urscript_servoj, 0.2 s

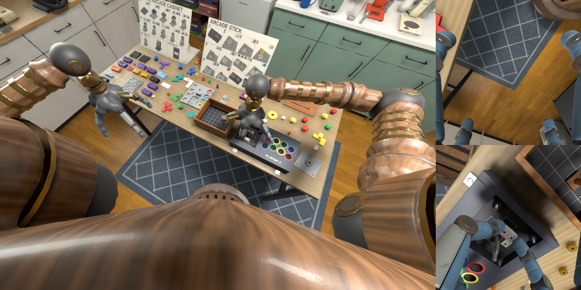R joints 41 76 -101 128 73 -92 112, 474 -90 872, -2 -5 -100, 92 -40 0, 24, tips 0 -21 179, 132 0 168, 0 22 179, -136 0 166. L joints 95 80 -89 136 83 -98 91, 416 456 969, 0 0 -100, -64 -77 0, 195, tips 0 110 179, 110 0 179, 0 -110 179, -110 0 179. Torso joints 300. Base. Camera 84 18 1524, 41 4 -91, 11 -99 1
servoj([0.7229, 1.3317, -1.7702, 2.2375, 1.2821, -1.6056, 1.9527]) # right
rq_move(223) # right
set_thumb([0.000, -0.021, 0.179]) # right
set_index([0.132, 0.000, 0.168]) # right
set_middle([0.000, 0.022, 0.179]) # right
set_ring([-0.136, 0.000, 0.166]) # right
servoj([1.6606, 1.3924, -1.5583, 2.3800, 1.4530, -1.7118, 1.5860]) # left
rq_move(0) # left
set_thumb([0.000, 0.110, 0.179]) # left
set_index([0.110, 0.000, 0.179]) # left
set_middle([0.000, -0.110, 0.179]) # left
set_ring([-0.110, 0.000, 0.179]) # left
set_torso([0.300])
set_base([0.000, 0.000, 0.0000])

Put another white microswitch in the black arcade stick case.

servoj([0.7188, 1.3203, -1.7858, 2.2284, 1.2636, -1.5981, 1.9516]) # right
rq_move(242) # right
set_thumb([0.000, -0.018, 0.178]) # right
set_middle([0.000, 0.019, 0.177]) # right
set_ring([-0.138, 0.000, 0.164]) # right
set_base([0.000, 0.000, -0.0003])
